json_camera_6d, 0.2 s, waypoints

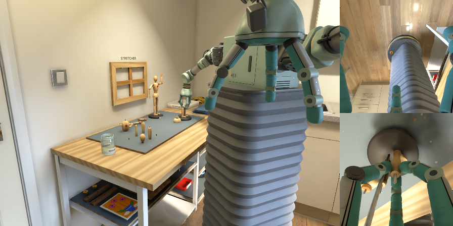R 120 -45 1719, -6 97 22, 95 13 -29, 14, tips 0 -16 146, 12 7 146, -13 7 146. L 148 -17 351, 0 97 24, -100 -1 4, 142, tips 0 82 147, 71 -41 147, -71 -41 147. Base. Camera 475, 0 -97 -24
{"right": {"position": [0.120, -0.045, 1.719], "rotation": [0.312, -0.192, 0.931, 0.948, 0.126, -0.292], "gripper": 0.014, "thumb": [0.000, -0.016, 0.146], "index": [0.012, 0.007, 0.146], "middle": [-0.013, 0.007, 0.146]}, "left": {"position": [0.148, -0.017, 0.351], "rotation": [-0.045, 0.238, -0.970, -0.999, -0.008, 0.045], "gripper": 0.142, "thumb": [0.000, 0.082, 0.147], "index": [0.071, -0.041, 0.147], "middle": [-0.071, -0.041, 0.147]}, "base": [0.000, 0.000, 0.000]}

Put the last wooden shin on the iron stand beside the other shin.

{"right": {"position": [0.120, -0.046, 1.720], "rotation": [0.312, -0.192, 0.931, 0.948, 0.126, -0.292], "gripper": 0.019, "thumb": [0.000, -0.019, 0.146], "index": [0.015, 0.009, 0.146], "middle": [-0.016, 0.009, 0.146]}, "left": {"position": [0.147, -0.017, 0.351], "rotation": [-0.045, 0.239, -0.970, -0.999, -0.009, 0.044], "gripper": 0.142, "thumb": [0.000, 0.082, 0.147], "index": [0.071, -0.041, 0.147], "middle": [-0.071, -0.041, 0.147]}, "base": [0.000, 0.000, 0.000]}
